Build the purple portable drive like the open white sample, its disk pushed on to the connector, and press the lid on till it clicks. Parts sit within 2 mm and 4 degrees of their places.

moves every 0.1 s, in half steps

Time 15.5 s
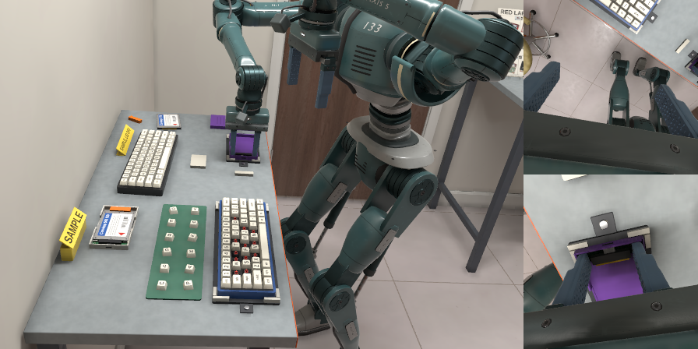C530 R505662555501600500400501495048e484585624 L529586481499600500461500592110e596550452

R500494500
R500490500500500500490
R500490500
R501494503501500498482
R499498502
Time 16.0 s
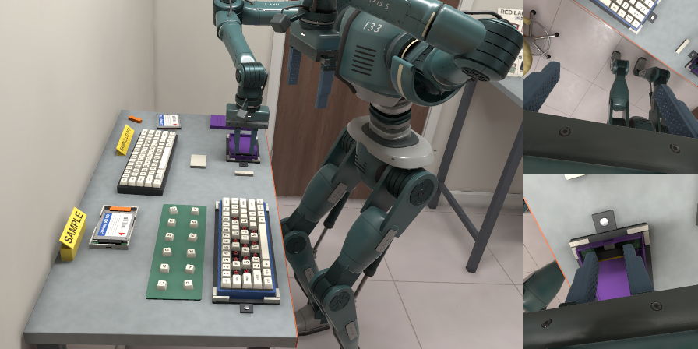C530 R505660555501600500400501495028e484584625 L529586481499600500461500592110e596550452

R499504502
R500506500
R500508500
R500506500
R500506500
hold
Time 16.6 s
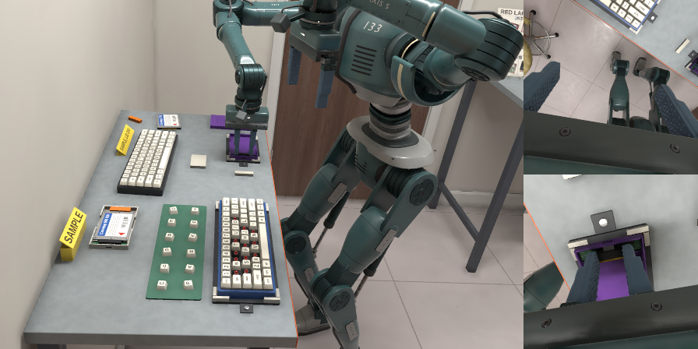C530 R505661555501600500400501495028e484585625 L529586481499600499461500592110e596550452

hold
R502512501
R502516501
R502520501
R502526501
R502530501
R502532501
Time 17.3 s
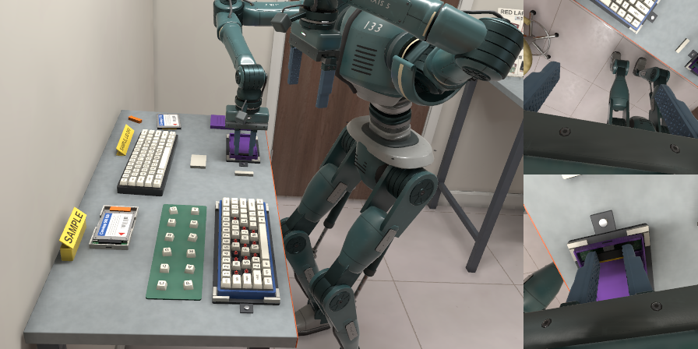C530 R505661555501600500400501495028e484585625 L529586481499600499461500592110e596550452

R502534501
R502536501
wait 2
R502518501
R499496502500500500503
R493466508
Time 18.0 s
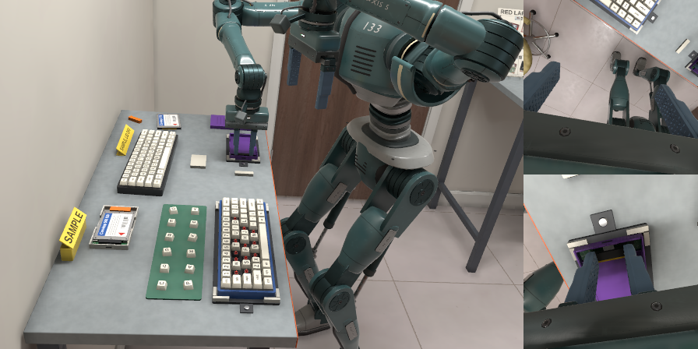C530 R505661555501600500400501495030e484585625 L529586481500600500461500592110e597550452

R479436518500498500510
R450446542500496500500
R423476564500494500510
R409494579500494500500
R409498581502494501511
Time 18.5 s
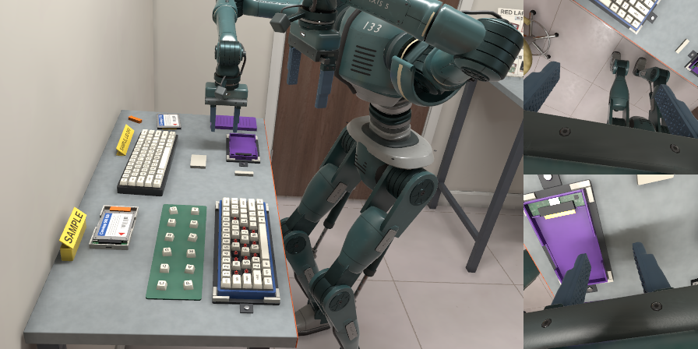C530 R487651570501600500400501491054e485580641 L528586481499600500461500592110e596550452

R409500579502494501500e516492571
R408502578502494501511
R407502580500492500500
R409502581500492500511
R409500579499494502500
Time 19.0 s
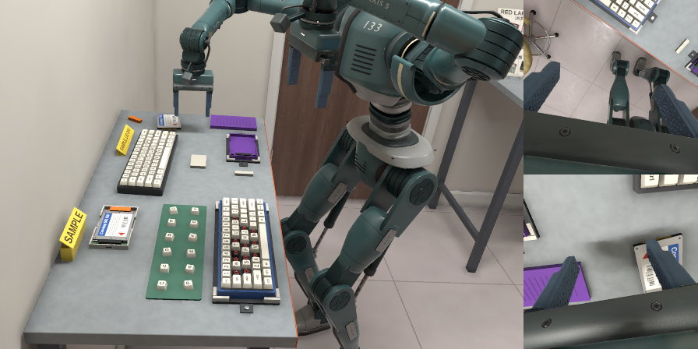C530 R465651588501600500401501485078e490579658 L529586481499600500461500592110e597550452

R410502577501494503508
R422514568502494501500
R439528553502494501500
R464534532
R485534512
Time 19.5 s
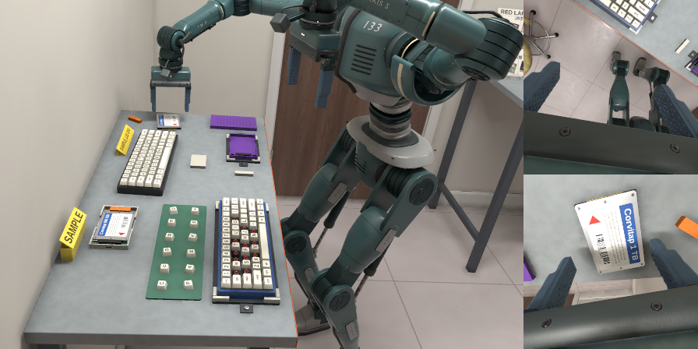C530 R447657604500600500402500481086e491582662 L528586481499600500461500592110e597550452

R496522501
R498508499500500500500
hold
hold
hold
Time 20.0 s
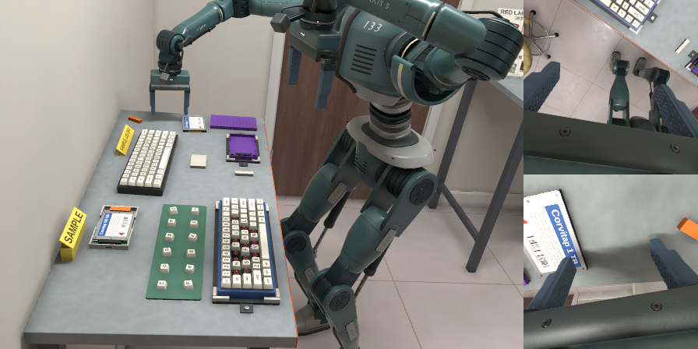C530 R446659604500600500402500481086e491583661 L529586481499600500461500592110e597550452

hold
hold
hold
R520500496500500500497
R542500493500502500500
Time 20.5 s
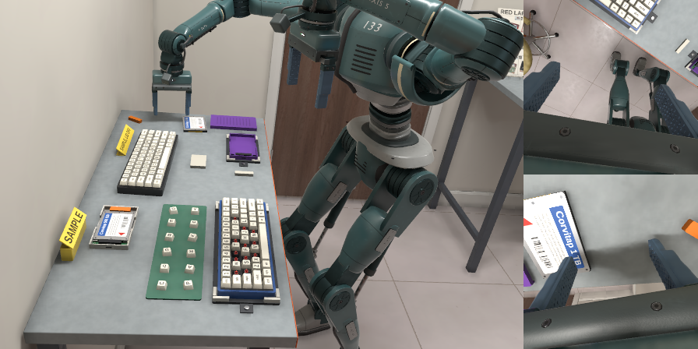C530 R449659604500600500402500481083e491583662 L528586481499600500461500592110e597550452

R562500492500504500497e511490525
R571500491498504499496
R564498492498504499500
R544498494
R523502495501502498500
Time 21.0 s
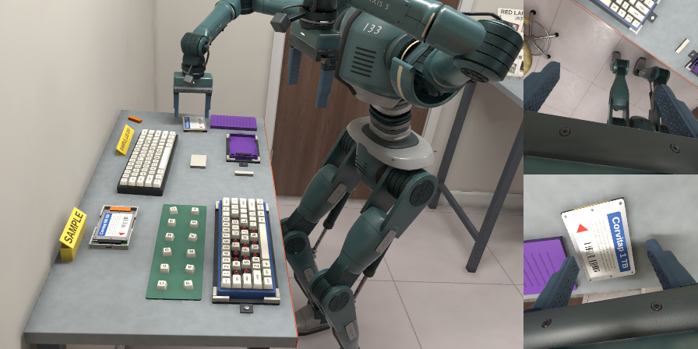C530 R463658602500600499401500484079e494582668 L529586481499600500461500592110e596550452

R509502499
hold
hold
R499512502
R501524504
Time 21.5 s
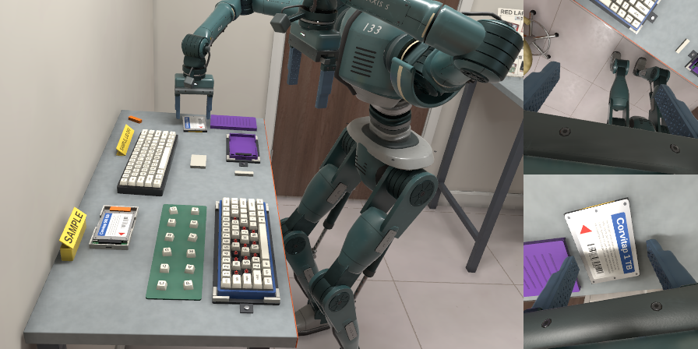C530 R465660602501600500401501484079e494582668 L529586481499600500461500592110e596550452

R503528503
R502522501
R500514500
hold
R500500500
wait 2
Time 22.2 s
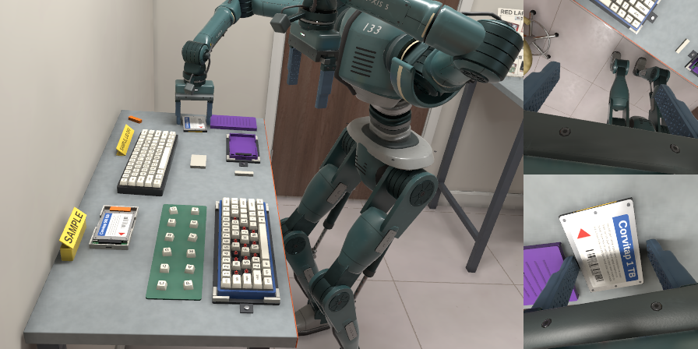C530 R465664602501600500401501484079e494584667 L529586481499600500461500592110e596550452

hold
R500500500499500502480
hold
hold
hold
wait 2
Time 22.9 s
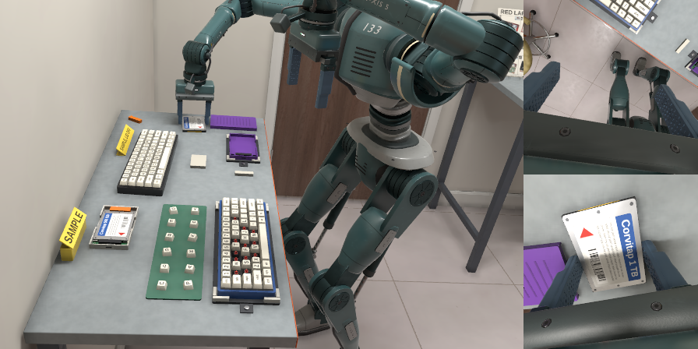C530 R465664602500600499401500484069e494584667 L529586481499600500461500592110e596550452

hold
hold
R500480500
R503458497
R519438481500502500500
R540438463499504502500
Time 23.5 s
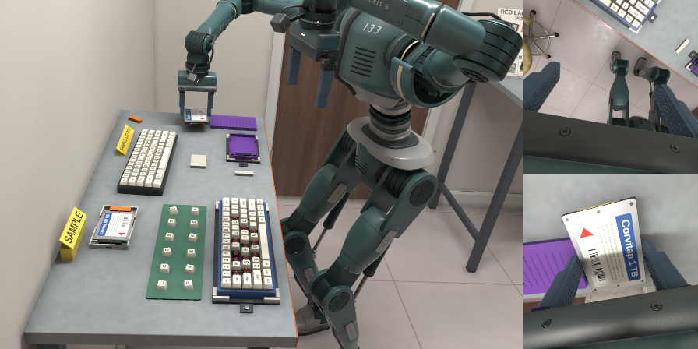C530 R468655600500600499401499485069e495582668 L529586481499600499461500592110e596550452

R563458439501506504500e486478474
R582484422501508504500e474484451
R593498414501510504500
R594502412499510504500
R585508419499508504500
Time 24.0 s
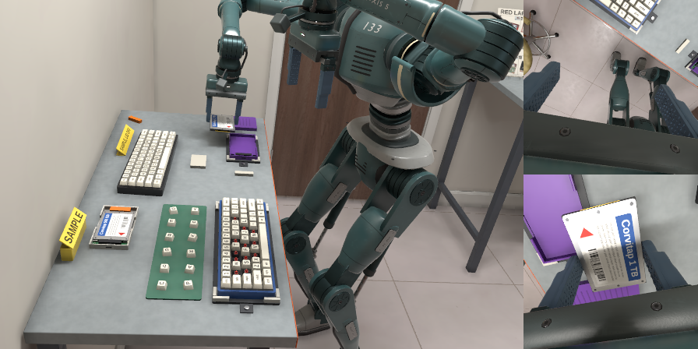C530 R490652579495600500400495493069e489579655 L529586481499600499461500592110e596550452

R572516432499506504500
R545526456499504504500
R519530481
R504522495500502500500
hold
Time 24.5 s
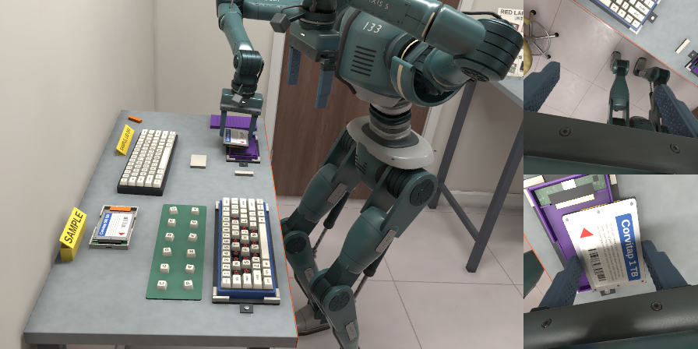C530 R498657572493600500400493496069e485583642 L528586481499600499461500592110e596550452

hold
hold
R510500501
R520504503500498500500e499494491
R525506502e499496489
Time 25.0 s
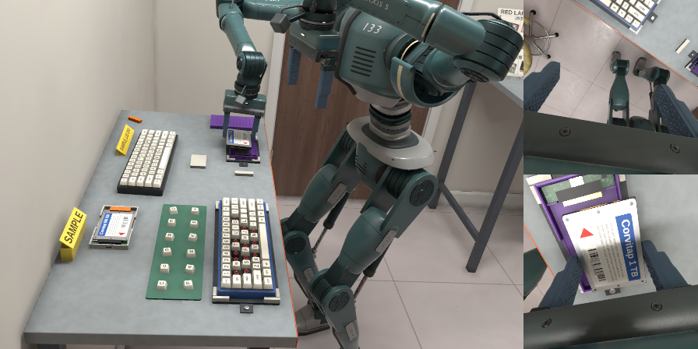C530 R501658572493600500400493495069e485582642 L529586481499600500461500592110e596550452

R521504501502498501500e498502493
R513508500
R506512502
R502508501
R504502499
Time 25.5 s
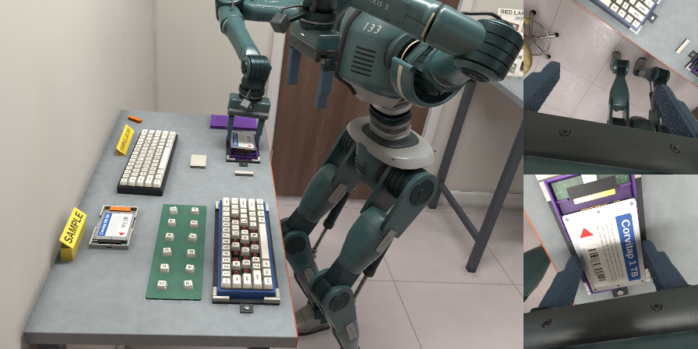C530 R503660572493600501400493494069e485584640 L529586481499600500461500592110e596550452

hold
R504498499
R504500501499500496500
R504502501499500491500
R502504501499500489500
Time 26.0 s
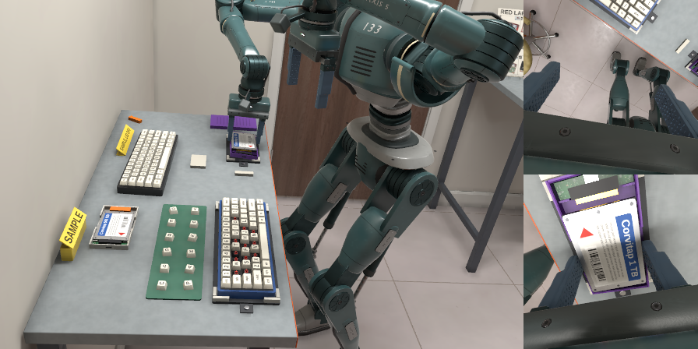C530 R504660572497600501400497495069e485584641 L528586481499600500461500592110e596550452

R502504501501500492500
R500506500502498494500
R500508500
R500508500
R500508500
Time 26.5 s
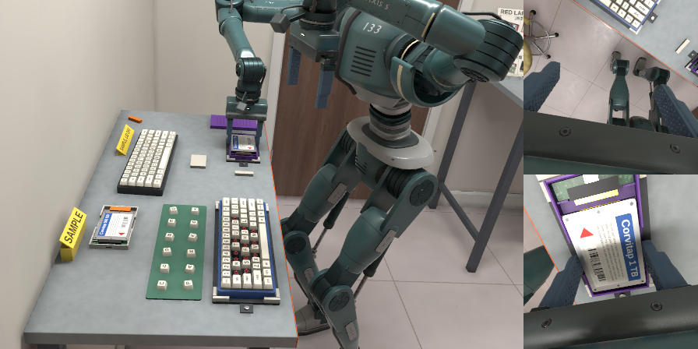C530 R504662572500600501400500495069e485585641 L529586481499600500461500592110e596550452

R500504500500500500500
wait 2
R501502498
R501502496499500502500
R500500494
R501500490
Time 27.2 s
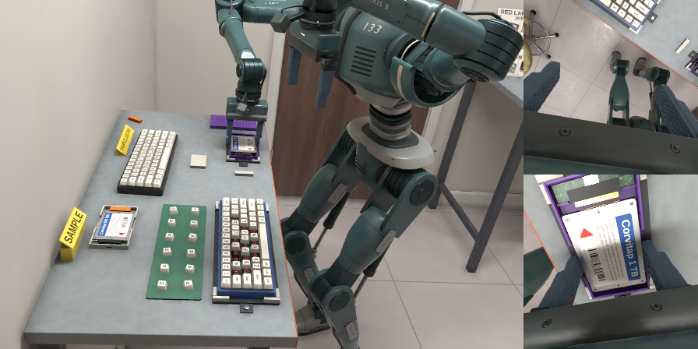C530 R504662571500600501400500495069e485586641 L529586481499600499461500592110e596550452

R501500490
R501500490
R501500492
R500500494
hold
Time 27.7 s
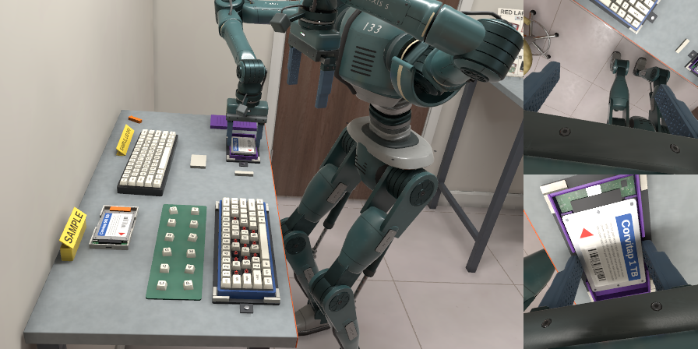C530 R504662570500600501400500495069e485586639 L529586481499600499461500592110e596550452

hold
R501500498
R500498500500500500511
hold
hold
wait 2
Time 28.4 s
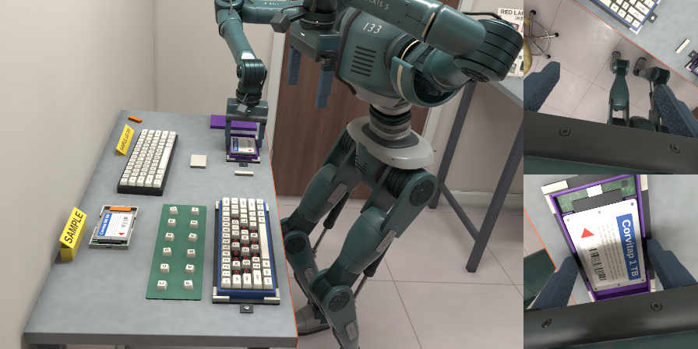C530 R504662570500600501400500495080e485586638 L529586481499600500461500592110e596550452

hold
R499482502
R495462502
R471448511496506501500
R444450523492512499500
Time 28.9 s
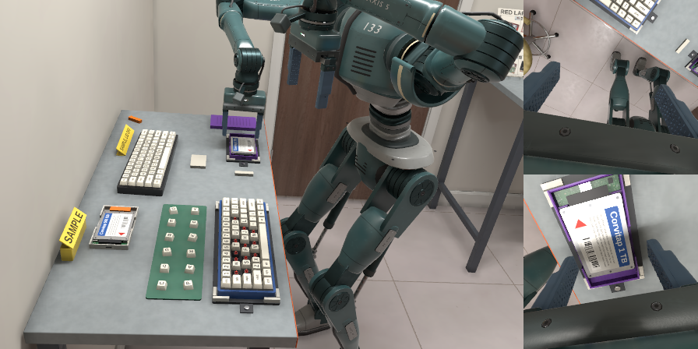C530 R500654571499600499400499498080e485582642 L529586481499600500461500592110e596550452

R415468538488518498500
R396490545485522499503
R386500548485524501500e524500572
R386500548486524504500e522500558
R386500550486524504500e520502547
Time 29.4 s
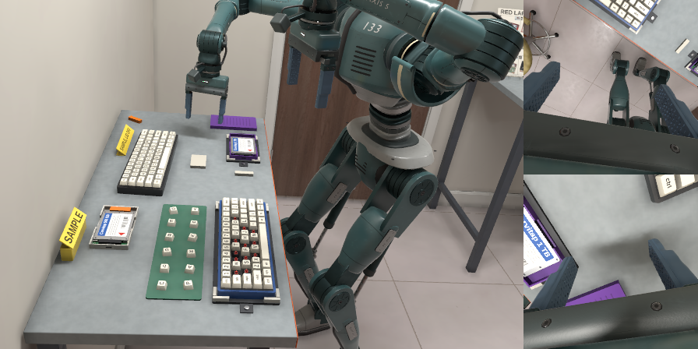C530 R472651583497599486402500519083e491581661 L529586481499600500461500592110e596550452

R386500550486522504500
R384498549485522506500
R386500548485524506503
R386500548485524506500
R387502546485524506500
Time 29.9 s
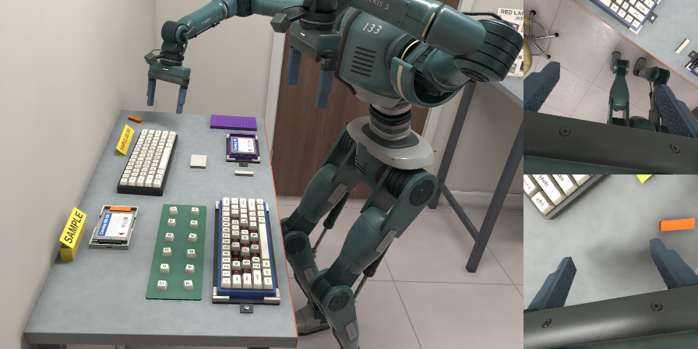C530 R441651595489596474408500539086e494584667 L529586481499600500461500592110e596550452

R398512537487520506500
R418524525492516506500
R449532508496510505500
R476534496
R492522493499500502500
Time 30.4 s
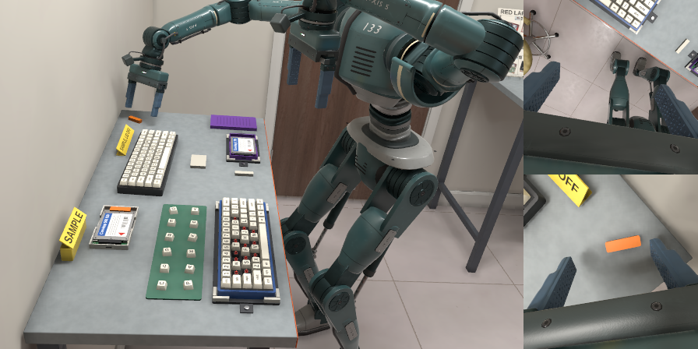C530 R425658599484594470412500548086e492588662 L529586481499600500461500592110e596550452

hold
hold
hold
hold
R498510493
R494520487
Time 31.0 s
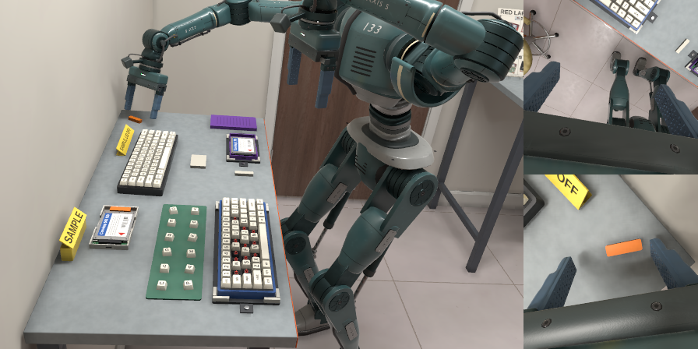C530 R425659598483594470412500548086e491589661 L529586481499600499461500592110e596550452

R494526487501502498500
R495522490
R499512496500500500500
R501504498
hold
hold
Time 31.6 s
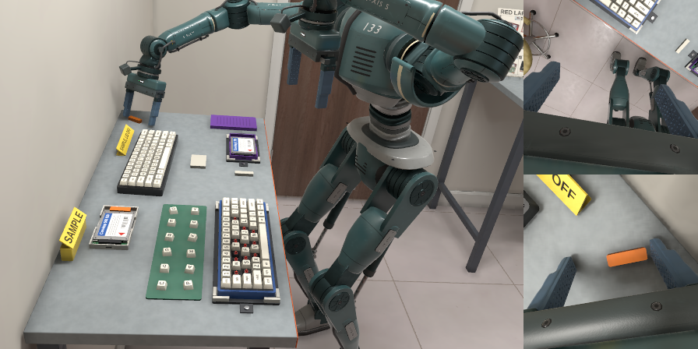C530 R424663596484594470413500549086e490591658 L529586481499600500461500592110e596550452

R500500500500500500460
R500500500500500500460
R500500500500500500460
R500500500500500500467
hold
